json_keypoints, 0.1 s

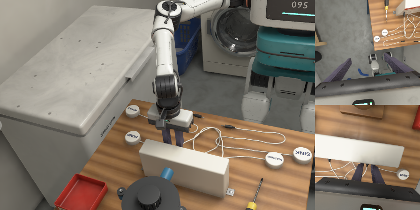R 604 -277 75, 2 0 -100, 0 -100 0, 27. L 395 196 355, 0 0 -100, 0 -100 0, 128. Base. Camera 1218 66 894, -64 -39 -66, -41 90 -14
{"right": {"points": [602.0, -277.2, 194.9, 604.3, -253.9, 74.9, 604.5, -300.5, 74.9]}, "left": {"points": [395.4, 195.6, 474.5, 395.5, 121.6, 354.6, 395.2, 269.6, 354.5]}, "base": [0.0, 0.0, 0.000]}

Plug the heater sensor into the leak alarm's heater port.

{"right": {"points": [585.2, -278.0, 206.9, 588.6, -254.5, 87.0, 584.7, -301.0, 86.8]}, "left": {"points": [395.2, 195.6, 474.6, 395.4, 121.5, 354.6, 395.1, 269.5, 354.5]}, "base": [0.2, 0.0, 0.000]}
